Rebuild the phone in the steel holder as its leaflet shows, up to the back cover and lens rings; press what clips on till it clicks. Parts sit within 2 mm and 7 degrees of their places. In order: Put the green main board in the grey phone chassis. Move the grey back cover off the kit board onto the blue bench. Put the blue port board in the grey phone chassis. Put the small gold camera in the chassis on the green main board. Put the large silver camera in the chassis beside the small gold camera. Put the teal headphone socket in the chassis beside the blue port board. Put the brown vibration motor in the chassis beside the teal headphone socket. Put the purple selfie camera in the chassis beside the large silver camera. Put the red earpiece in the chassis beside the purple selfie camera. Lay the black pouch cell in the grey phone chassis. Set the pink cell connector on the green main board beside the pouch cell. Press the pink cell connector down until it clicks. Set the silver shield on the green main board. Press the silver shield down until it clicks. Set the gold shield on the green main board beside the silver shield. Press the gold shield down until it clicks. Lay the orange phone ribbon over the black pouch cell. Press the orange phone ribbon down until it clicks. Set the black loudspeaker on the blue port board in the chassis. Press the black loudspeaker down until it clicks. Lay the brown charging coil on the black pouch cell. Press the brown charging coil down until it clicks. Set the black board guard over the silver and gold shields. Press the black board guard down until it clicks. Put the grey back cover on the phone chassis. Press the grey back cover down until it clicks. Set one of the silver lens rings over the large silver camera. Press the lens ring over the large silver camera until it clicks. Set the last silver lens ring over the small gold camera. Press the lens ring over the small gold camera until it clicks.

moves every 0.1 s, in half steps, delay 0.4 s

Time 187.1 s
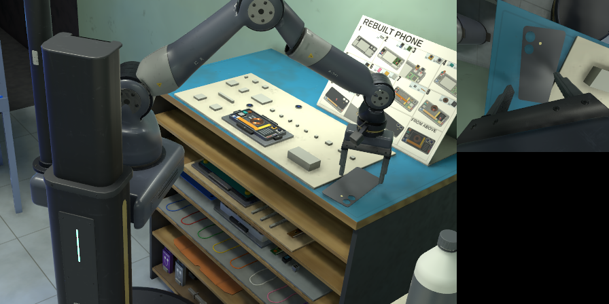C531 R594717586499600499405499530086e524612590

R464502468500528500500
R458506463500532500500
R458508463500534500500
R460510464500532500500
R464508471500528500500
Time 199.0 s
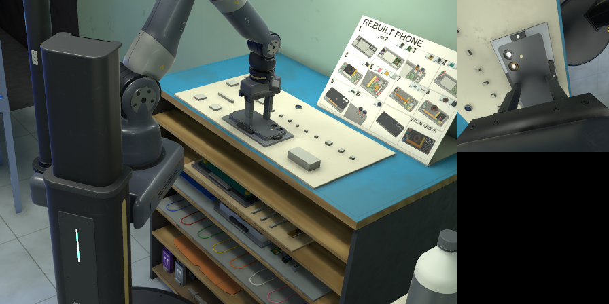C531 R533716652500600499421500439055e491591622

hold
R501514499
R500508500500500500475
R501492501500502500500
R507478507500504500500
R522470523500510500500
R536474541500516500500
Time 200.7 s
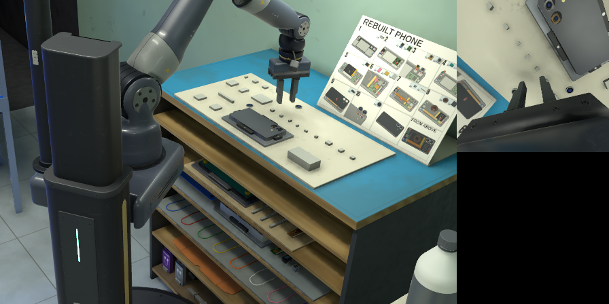C531 R554711676500600499405499470030e502602633

R506504505501502499500
R501502501
hold
R499500499
hold
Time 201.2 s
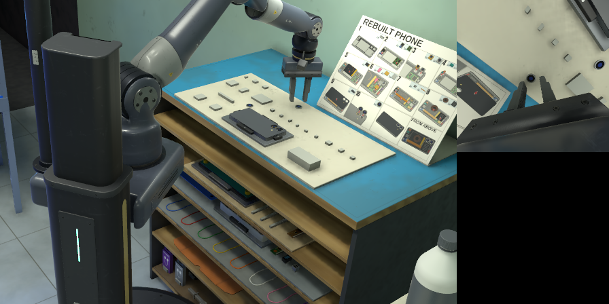C531 R565716688499600499401499487030e509615642

hold
R501506496
R503514494
R503518494
R501516496
R500512497
R500508497
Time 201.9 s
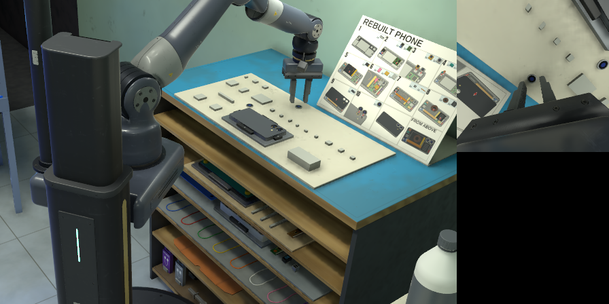C531 R566718688500600499401500487030e510616642

R499502499500502500500
R499500499
hold
R499498499500500500488
hold
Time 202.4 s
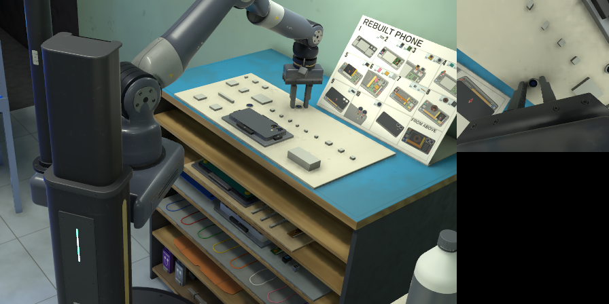C531 R566721688500600499401500487030e511617642

hold
hold
hold
hold
R500492497
R498484496500500500492
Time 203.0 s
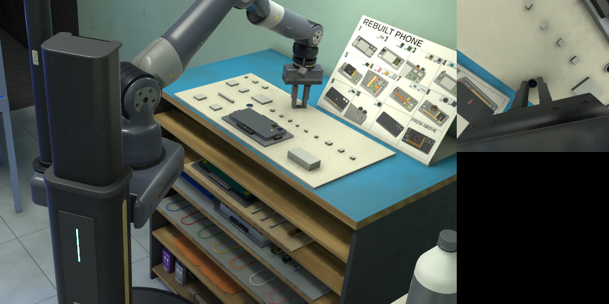C531 R566721688500600499401499488021e511618642

R492472479500506500500
R482462460500512500500
R474458436500520500504
R466464415500528500500
R461478406500530500500
R462488404500530500500
R463498407499530501500
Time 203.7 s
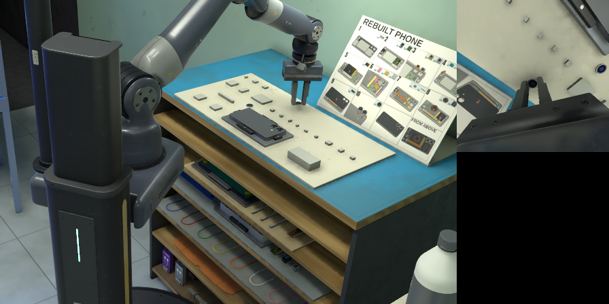C531 R565716684500600499400500492020e509612639

R461504409499530501500
R464512414500528500500
R469518421500526500500
R479518446500516500500
R490512475500508500500
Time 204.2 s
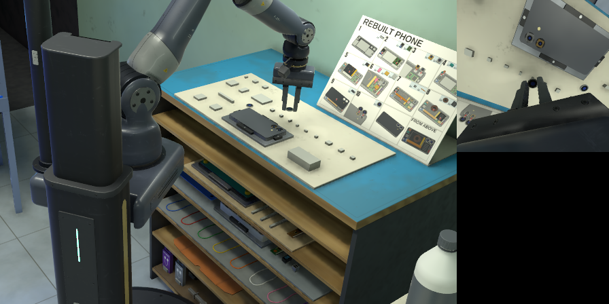C531 R556711662500600500401500517020e501597625

R495506490
R498504496
hold
hold
hold
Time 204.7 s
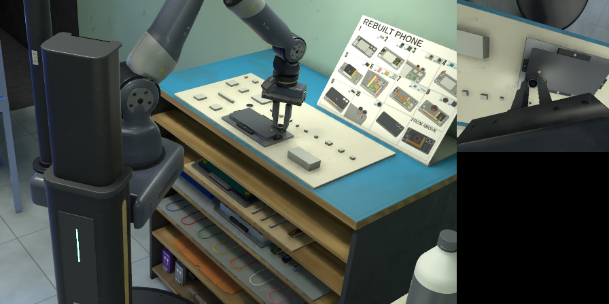C531 R548715643500600500407500538020e498593617

R497500500
R497502500499502501500
R500504500
R500502500500500500510
R499500499500500500505
hold
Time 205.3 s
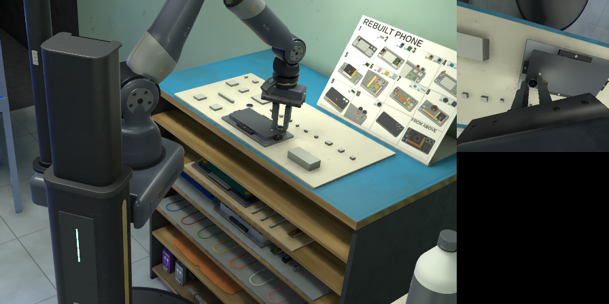C531 R548715642499600500408500538020e499593617

hold
hold
hold
R500492500
R500488500500500497475
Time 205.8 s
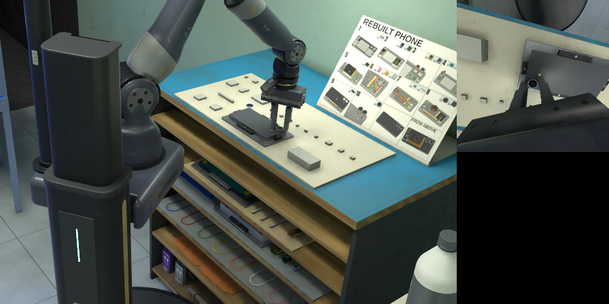C531 R548716642499600499408499539025e499594618

R500492500
hold
hold
hold
hold
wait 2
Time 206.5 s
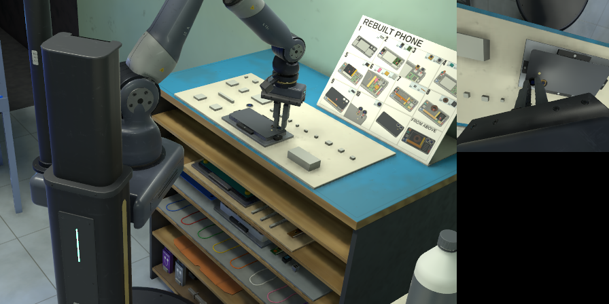C531 R548715642500600499408500539007e498593617

R500502500
R500506500
R500508500
R499508499
R499510499
R499512499
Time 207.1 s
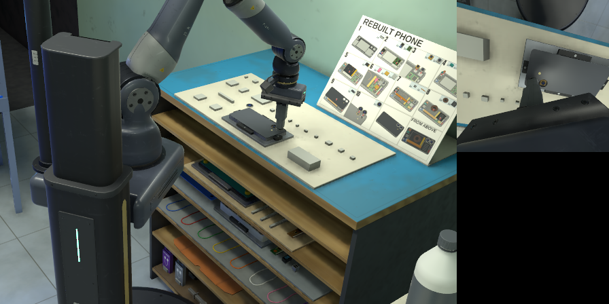C531 R548715642500600499408500539000e498593617

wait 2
R499504499
R499496501500500500530
R493482510
R487468526
R476472554
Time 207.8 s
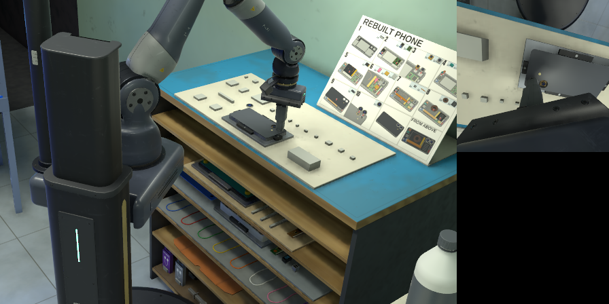C531 R548716642500600499408500539000e499593618

R466484577
R459492590
R458498594501500501500
R457502596
R460506593
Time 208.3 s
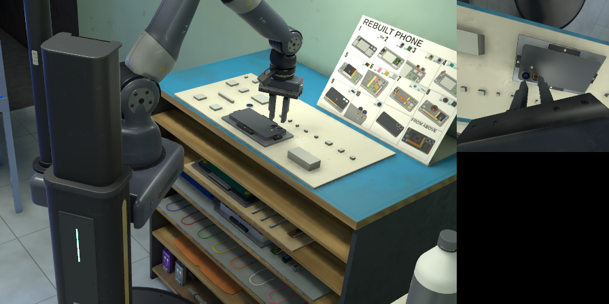C531 R546711649500600499408500539028e495592619

R461518588
R463526580
R476522551
R489514525
R496508510
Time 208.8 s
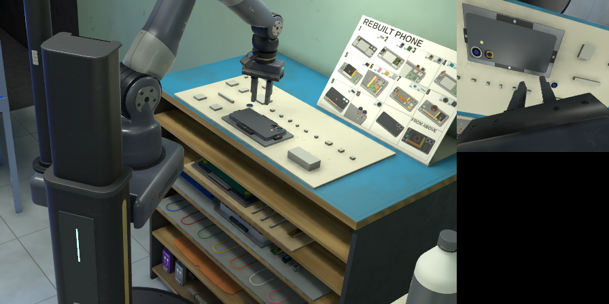C531 R535711674500600499408500539030e491594631

R497504503
hold
R499500499
hold
hold
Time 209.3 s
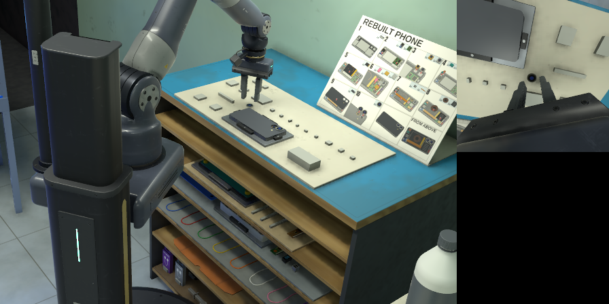C531 R529716687500600499408500539030e490599640

R501506496
R501514493499500501500
R501518493
R501518493
R501512496
R500506497
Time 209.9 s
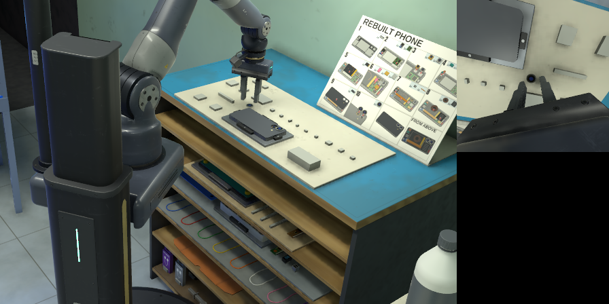C531 R529718687499600499408500539030e491599640

hold
R499500499
R500500500500500500488
hold
hold
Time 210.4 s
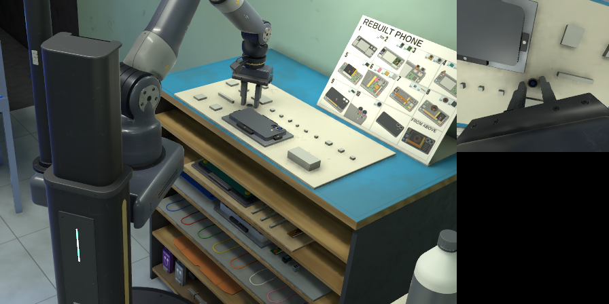C531 R529721686499600499408499539030e492601641

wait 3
R499492499
R501486496500500500492
R505476486500504500500
R511468470501510499500
R520462448501520499500
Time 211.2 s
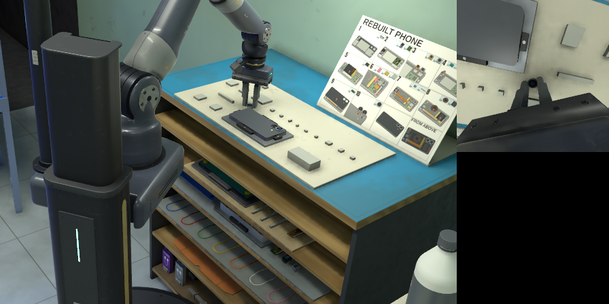C531 R529721686499600499408500539021e492601642

R526462429500528500504
R533470419500532500500
R534482415500532500500
R534494415500532500500
R532502416500530500500
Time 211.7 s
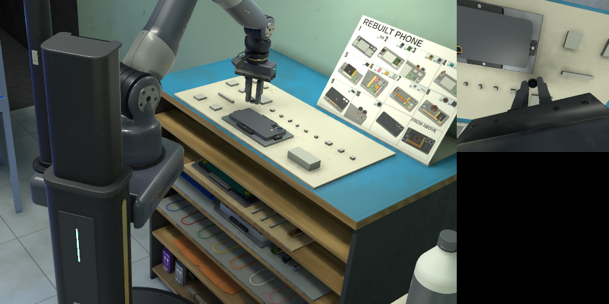C531 R532715680499600499411500546020e491597635

R530512425499528499500
R524520435497526500500
R516520458499516501500
R507512480500508500500
R502506491
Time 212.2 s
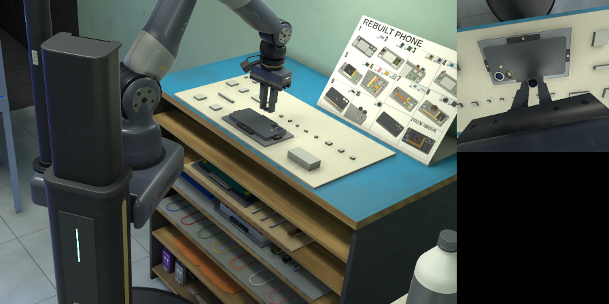C531 R541711657499600500429499570020e493592622

R501502496
hold
R500500500
hold
hold
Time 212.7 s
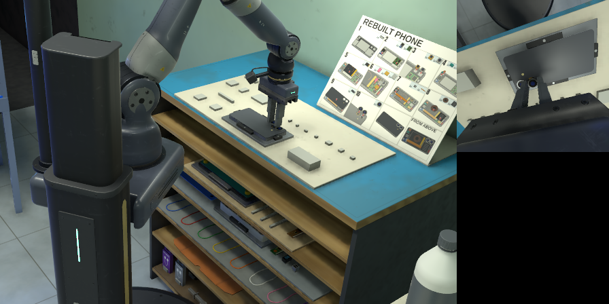C531 R545715647499600500439499579020e497593619

R499502499
R499504499
hold
R500500500500500500510
R500500500500500500505
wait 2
